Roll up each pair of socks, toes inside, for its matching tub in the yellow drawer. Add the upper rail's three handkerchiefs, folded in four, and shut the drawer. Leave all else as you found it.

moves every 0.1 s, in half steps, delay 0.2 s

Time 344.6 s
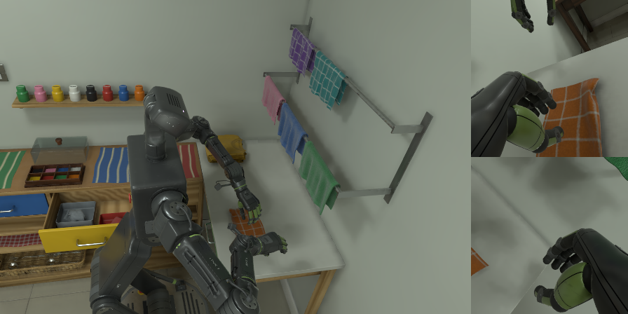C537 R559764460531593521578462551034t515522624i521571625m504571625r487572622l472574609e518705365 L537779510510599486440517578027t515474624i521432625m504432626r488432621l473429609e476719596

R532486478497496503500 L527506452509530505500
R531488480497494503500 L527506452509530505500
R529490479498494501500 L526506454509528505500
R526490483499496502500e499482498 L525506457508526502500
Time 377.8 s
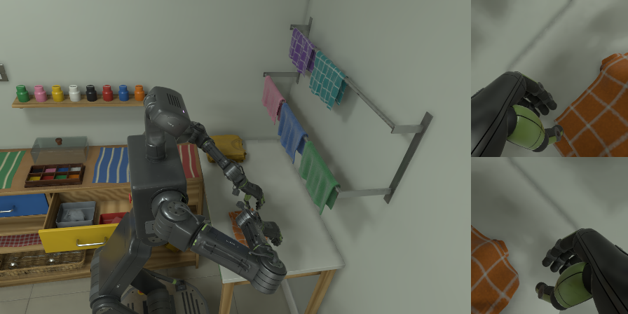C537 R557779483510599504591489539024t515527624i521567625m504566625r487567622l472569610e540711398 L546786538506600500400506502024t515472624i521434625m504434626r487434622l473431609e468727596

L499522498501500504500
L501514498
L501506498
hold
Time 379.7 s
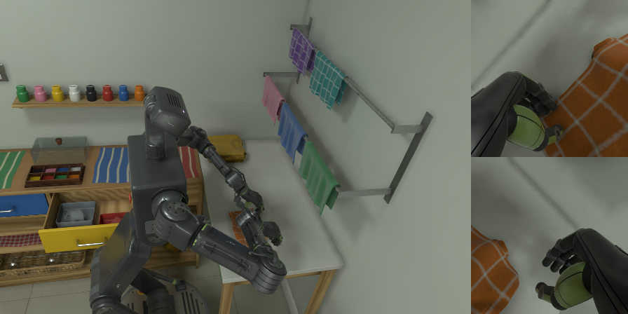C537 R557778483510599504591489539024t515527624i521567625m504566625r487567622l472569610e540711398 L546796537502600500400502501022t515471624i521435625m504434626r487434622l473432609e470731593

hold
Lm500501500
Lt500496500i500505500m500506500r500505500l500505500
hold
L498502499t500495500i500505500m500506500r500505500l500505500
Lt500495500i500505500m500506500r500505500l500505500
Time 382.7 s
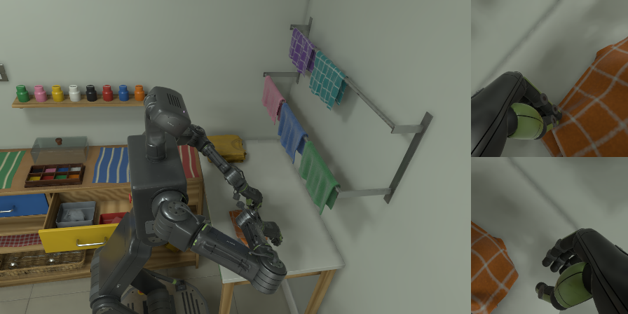C537 R557779483510599504591489539024t515527624i521567625m504566625r487567622l472569610e540711398 L546791539505600500400505501000t515457624i523453625m504451626r487453622l473451609e467730595

L497484532499500498500
L496488534501500498500
L496492534501500498500
L497494532
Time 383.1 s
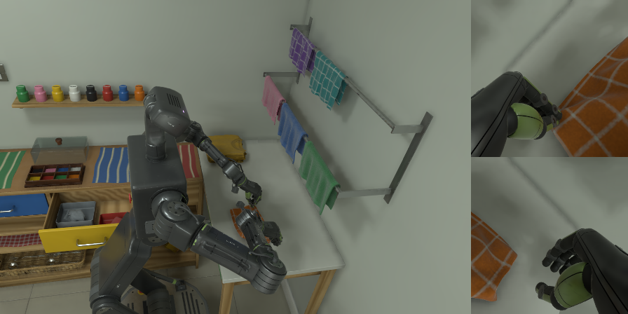C537 R557778483510599504591489539024t515527624i521567625m504566625r487567622l472569610e540711398 L546787546508600500400508501000t515457624i523453625m504451626r487453622l473451609e463726599

L498494529501500498500
L498496522
L497498516
L498498508
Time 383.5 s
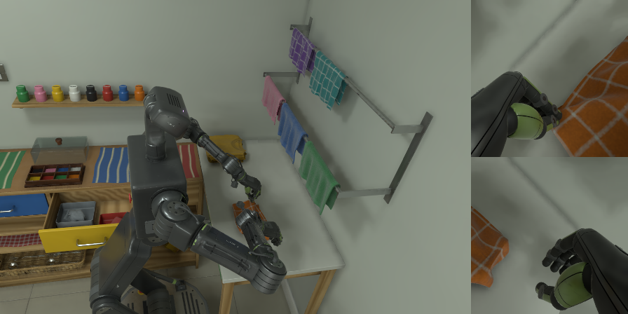C537 R557778483510599504591489539024t515527624i521567625m504566625r487567622l472569610e540711398 L546786553510600500400510501000t515457624i523453625m504451626r487453622l473451609e459723601

hold
hold
hold
hold
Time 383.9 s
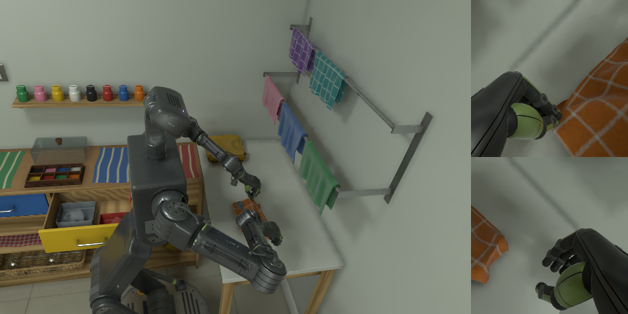C537 R557778483510599504591489539024t515527624i521567625m504566625r487567622l472569610e540711398 L545786555510600500400510501000t515457624i523453625m504451626r487453622l473451609e458723602

hold
R501498511500498500500 L498498499499500496500
R504498522r500499500 L498498499500502494500
R506498535500496500500t500504500i500498500m500499500 L498498499501502490500
R508500544499494502500t500499500i500501500m500501500 L498498499500502485500
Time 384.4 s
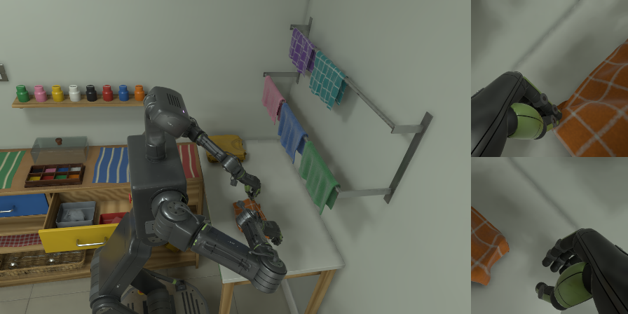C537 R557779485510599504591490540024t515527624i521567625m504566625r487567622l472569610e541711399 L545786555512599500401512501000t515457624i523453625m504451626r487453622l473451609e457723602

R508502550499492502500t500505499i500498499m500499499 L496500501498502485500
R508502550499492502500t500499500i500499500m501500500l500499500 L496500499498502485500e485504502
R507504548499494502500i500500501m500499501 L498498499501504484500
R505506547499494502500m500500501e509500548 L498498499501504484500
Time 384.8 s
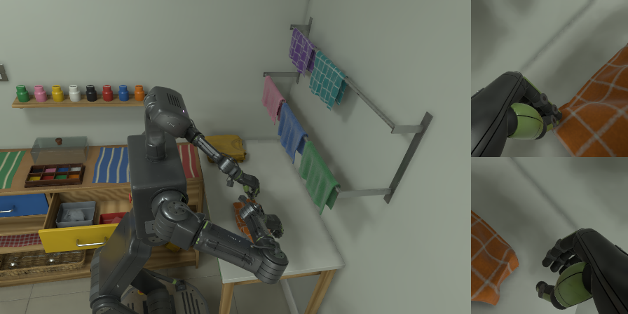C537 R559779495508600504589491544021t515530624i521565625m504566625r487566622l472569610e543712407 L546786555521598499402521503000t515457624i523453625m504451626r487453622l473451609e453724602

R502512549499494504500 L498500499499504483500
R501514546 L498500501499504481500
R496520543499498504500 L499500502499502481500
R491526537499498504500 L498498499499502483500
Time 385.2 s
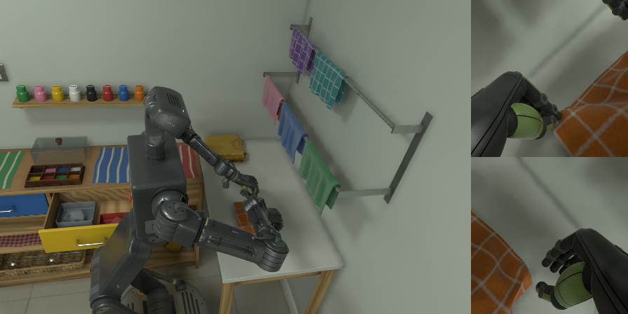C537 R561782506505600503587494548023t515528624i521566626m504566626r487566622l472568610e545713417 L546786556534594498406534505000t515457624i523453625m504451626r487453622l473451609e449726602

R492532527497500503500 L498498499500502487500
R495534515497500503500 L498500499501502490500
R497528510e496510520 L500500500500502492500
R496520505
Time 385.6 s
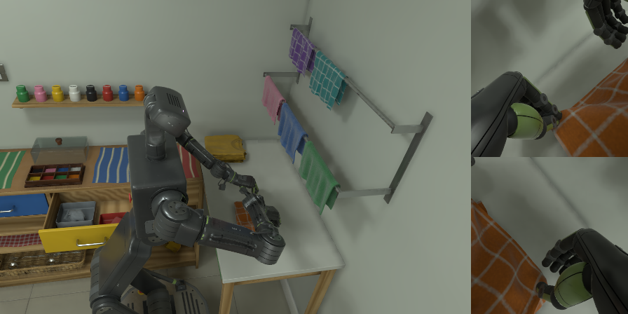C537 R559788514502600501587497549023t515528624i521566626m504566626r487566622l472568610e544717426 L547786556544590497411544507000t515457624i523453625m504451626r487453622l473451609e444730601

hold
R499502498 L499498498501500498500
R499498498
hold
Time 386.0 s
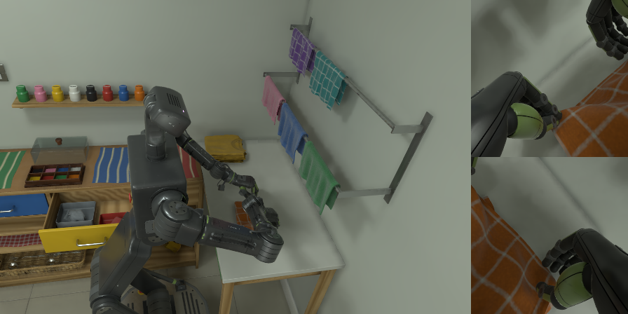C537 R559792515502600501587498549023t515528624i521566626m504566626r487566622l472568610e543719429 L547786556547588496412547507000t515457624i523453625m504451626r487453622l473451609e443731601

L499496498500500500500
hold
hold
R499496496
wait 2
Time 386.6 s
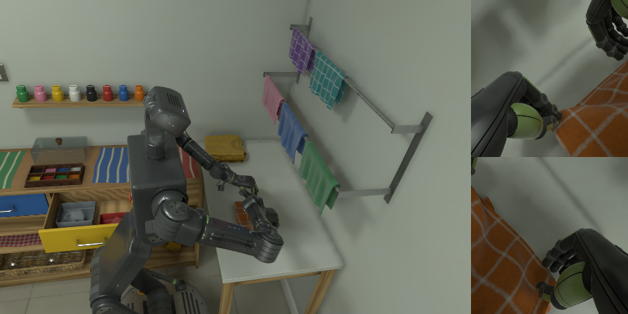C537 R559792515502600501587498549023t515528624i521566626m504566626r487566622l472568610e543719429 L547787556547588496412547507000t515457624i523453625m504451626r487453622l473451609e442731600

hold
R499512496499502502500
R500524492
R498518493
hold
